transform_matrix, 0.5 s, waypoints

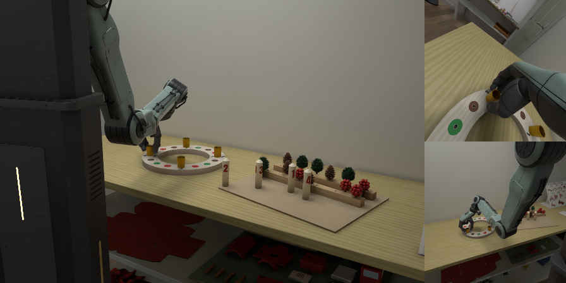R 618 81 56, 1 0 -100, 43 90 0, 32, tips 19 30 148, 31 82 150, 9 82 149, -13 48 79. Base. Camera -813 -559 506, 93 26 -26, 27 -96 1
matrix: -0.901 0.433 0.009 0.618 0.433 0.901 0.000 0.081 -0.009 0.004 -1.000 0.056; gripper: 0.032; thumb: 0.019 0.030 0.148; index: 0.031 0.082 0.150; middle: 0.009 0.082 0.149; ring: -0.013 0.048 0.079
base: 0.000 0.000 0.000

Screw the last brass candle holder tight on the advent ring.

matrix: -1.000 0.012 -0.001 0.619 0.012 1.000 0.001 0.081 0.001 0.001 -1.000 0.057; gripper: 0.022; thumb: 0.020 0.035 0.148; index: 0.031 0.075 0.150; middle: 0.008 0.078 0.149; ring: -0.013 0.048 0.080
